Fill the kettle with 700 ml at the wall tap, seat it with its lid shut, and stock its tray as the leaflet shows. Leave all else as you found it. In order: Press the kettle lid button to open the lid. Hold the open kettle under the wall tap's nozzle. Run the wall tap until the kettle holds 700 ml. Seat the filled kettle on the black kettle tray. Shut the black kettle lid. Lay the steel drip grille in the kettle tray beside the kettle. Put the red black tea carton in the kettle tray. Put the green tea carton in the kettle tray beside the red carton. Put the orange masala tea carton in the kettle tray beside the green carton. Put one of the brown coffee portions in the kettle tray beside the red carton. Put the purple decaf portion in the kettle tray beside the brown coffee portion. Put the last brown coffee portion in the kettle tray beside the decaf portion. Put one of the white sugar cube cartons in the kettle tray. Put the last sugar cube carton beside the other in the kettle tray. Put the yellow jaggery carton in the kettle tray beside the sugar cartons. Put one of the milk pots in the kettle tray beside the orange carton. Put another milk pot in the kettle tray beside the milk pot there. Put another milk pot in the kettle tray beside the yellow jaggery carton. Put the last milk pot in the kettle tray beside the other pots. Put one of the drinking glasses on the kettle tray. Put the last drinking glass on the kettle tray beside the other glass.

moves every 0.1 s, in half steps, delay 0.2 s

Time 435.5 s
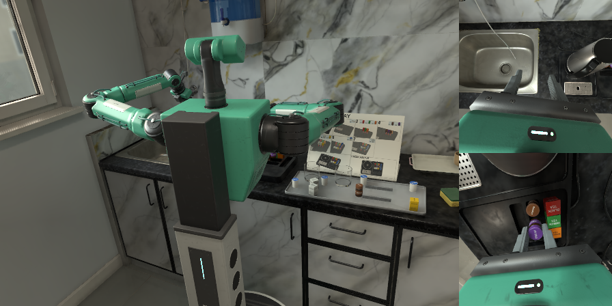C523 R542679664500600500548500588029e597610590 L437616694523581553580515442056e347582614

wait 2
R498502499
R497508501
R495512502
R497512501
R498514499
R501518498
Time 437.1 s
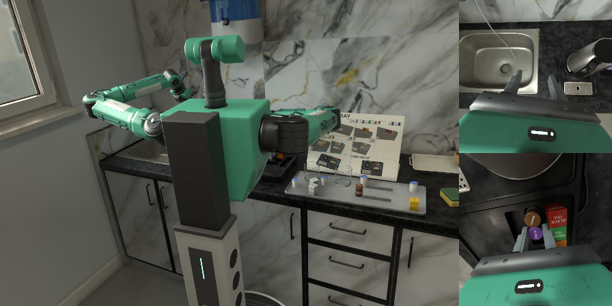C523 R540688665500600500548500588029e594616591 L437616694523581553580515442056e347582614

hold
R501500498500500500505
hold
hold
hold
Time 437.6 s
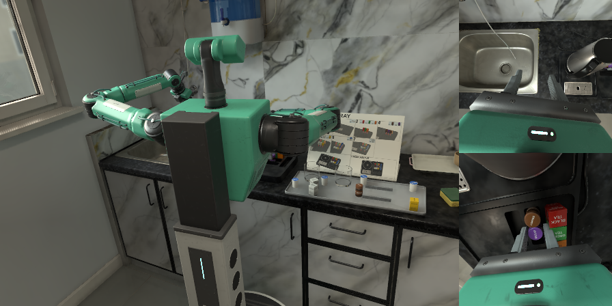C523 R540688666500600500548500588034e594616591 L437616694523581553580515442056e348582614

R501488496
R501468496
R503438497e505466504
R504412495e510452501
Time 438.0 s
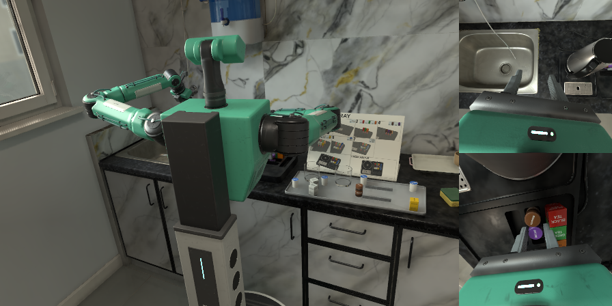C523 R540687665500600500548500588034e594616591 L437616694523581553580515442056e347582614

R516408478e527452489
R536426451
R558456432
R569484421
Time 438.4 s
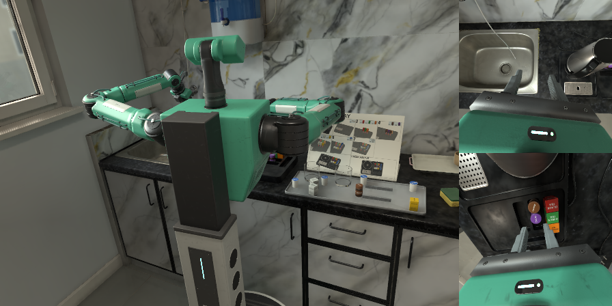C523 R542671663500600500548500588034e598607590 L437616695523581553580515442056e347582614

R571502415499500502512
R571508413e574498424
R571508415
R571506415
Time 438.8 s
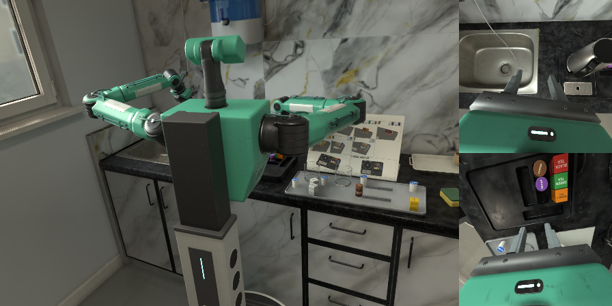C523 R556668647500600500548500588046e614605577 L438615694523581553580515442056e348582614

R571508413
R573508416
R573508414e548498409
R571508415e542496407
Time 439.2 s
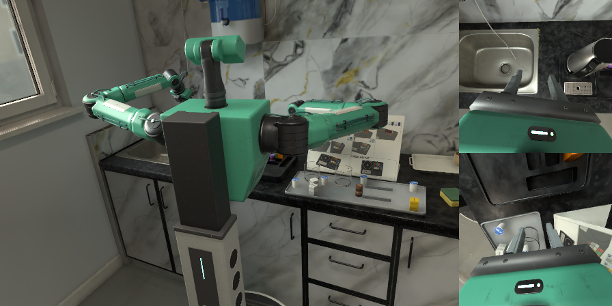C523 R571669629500600500548500588046e628604559 L437616694523581553580515442056e347582614

R571506415e540492400
R571508413
R571506413
R571506415
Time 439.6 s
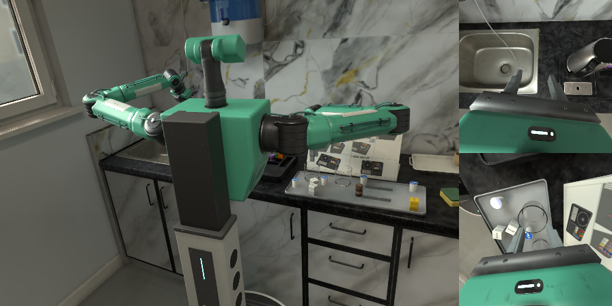C523 R586671612499600500548500588046e638604539 L437616694523581553580515442056e347582614

R571508415
R571508413
R569508414
R571506415501500498500e495486394
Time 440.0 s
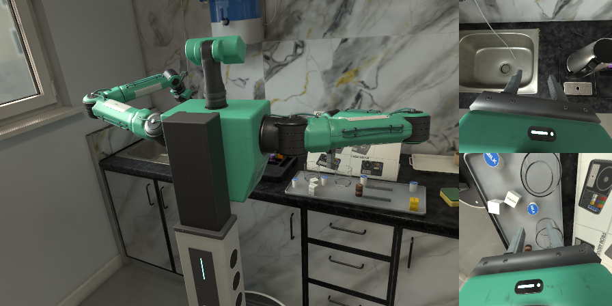C523 R601673594499600500548500588046e643603515 L438615694523581553580515442056e348582614

R571508415
R571512415
R554520432498500499500
R534530459
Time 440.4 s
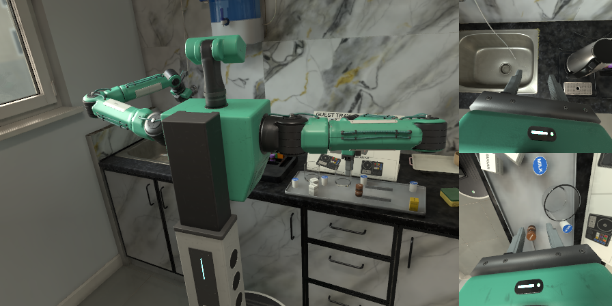C523 R615675577500600501548499588046e642601492 L438615694523581553580515442056e348582614

R515528482
R505516493
hold
hold
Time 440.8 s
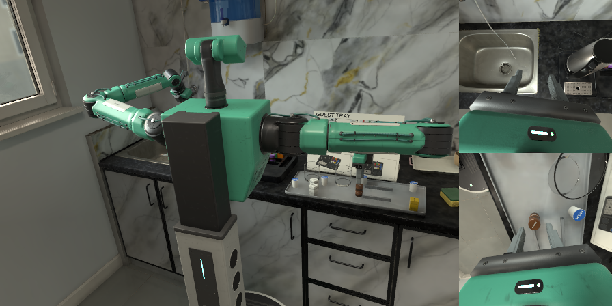C523 R622680569500600500548500588046e640601481 L438615694523581553580515442056e348582614

hold
hold
hold
R497498501
hold
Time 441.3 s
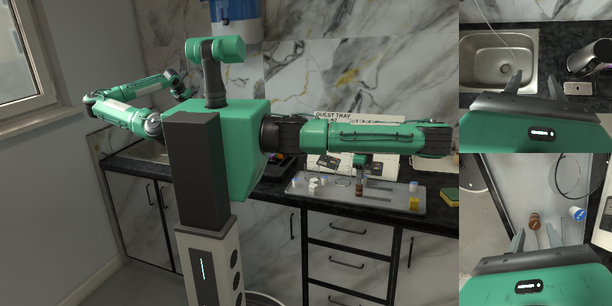C523 R622680569500600500548500588046e640601481 L438615694523581553580515442056e348582614

hold
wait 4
R496510499
R495520496
R495528496
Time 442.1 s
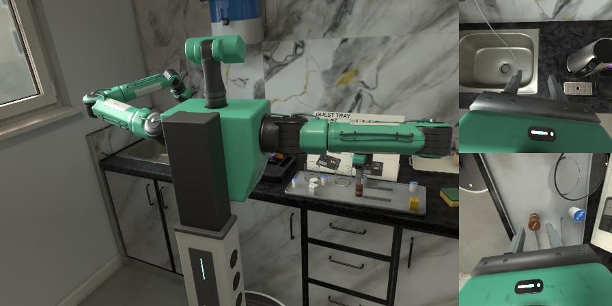C523 R622680569500600500548500588046e640601481 L438615694523581553580515442056e348582614

R497530497
R499528497
R499522497
hold
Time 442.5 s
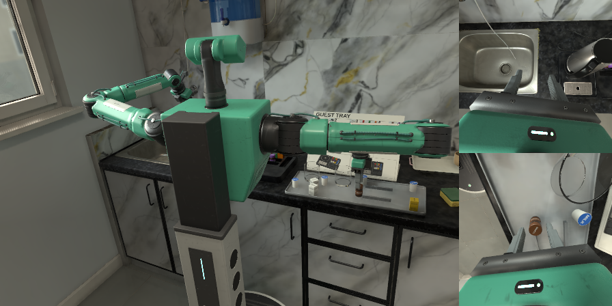C523 R621686569500600500548500588046e640602483 L438615694523581553580515442056e348582614

hold
R500498500
R500498500500500500481
hold
